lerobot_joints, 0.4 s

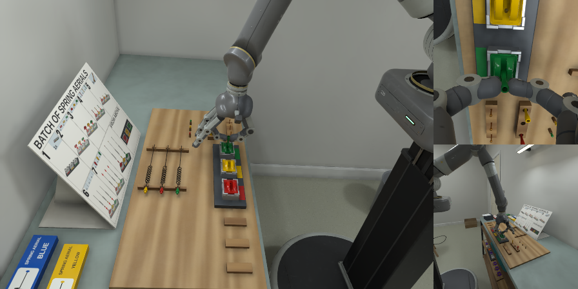R joints 16 48 -6 112 13 21 -39, 527 -170 81, 5 1 -100, 100 -6 5, 5, tips 0 -17 157, 30 101 174, 0 12 159, -30 95 177. Torso joints 917. Base. Camera 686 673 708, -12 -79 -60, -99 9 8
{"j1.pos": 16.0, "j2.pos": 48.0, "j3.pos": -5.7, "j4.pos": 112.2, "j5.pos": 12.8, "j6.pos": 21.1, "j7.pos": -38.7, "grip.pos": 3, "thumb_x.pos": 0.0, "thumb_y.pos": -16.7, "thumb_z.pos": 157.1, "index_x.pos": 30.3, "index_y.pos": 101.1, "index_z.pos": 174.1, "middle_x.pos": 0.0, "middle_y.pos": 11.7, "middle_z.pos": 159.1, "ring_x.pos": -30.3, "ring_y.pos": 94.6, "ring_z.pos": 176.6, "t1.pos": 917.1, "forward.pos": 0.0, "left.pos": 0.0, "turn_left.pos": 0.0}

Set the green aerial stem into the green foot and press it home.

{"j1.pos": 16.0, "j2.pos": 48.3, "j3.pos": -5.6, "j4.pos": 112.1, "j5.pos": 12.9, "j6.pos": 21.0, "j7.pos": -38.6, "grip.pos": 3, "thumb_x.pos": 0.0, "thumb_y.pos": -17.7, "thumb_z.pos": 156.6, "index_x.pos": 30.3, "index_y.pos": 100.7, "index_z.pos": 174.3, "middle_x.pos": 0.0, "middle_y.pos": 11.8, "middle_z.pos": 159.1, "ring_x.pos": -30.3, "ring_y.pos": 94.2, "ring_z.pos": 176.8, "t1.pos": 916.9, "forward.pos": 0.0, "left.pos": 0.0, "turn_left.pos": 0.0}
